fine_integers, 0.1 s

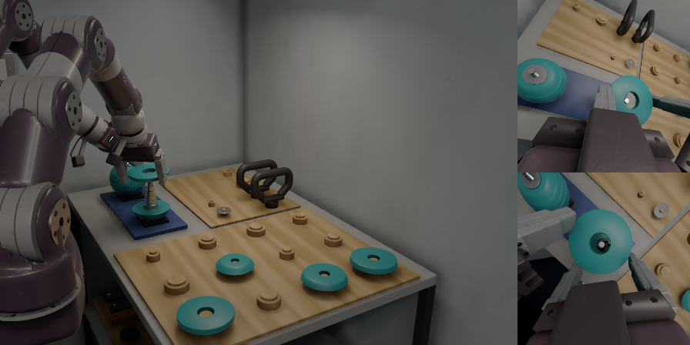R 377 275 146, 24 31 -92, 79 -61 0, 87. L 393 367 158, 72 -4 -69, 10 -98 17, 0. Base. Camera 11 -875 579, 49 81 -33, 86 -51 1
37703,27459,14603,-26151,-12942,-5339,8654,39333,36684,15793,27778,2431,11827,0,0,0,0

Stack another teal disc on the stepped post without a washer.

37627,28088,11793,-25780,-13222,-5485,8376,39449,36178,12677,27559,2333,11768,7,-2,-5,-1
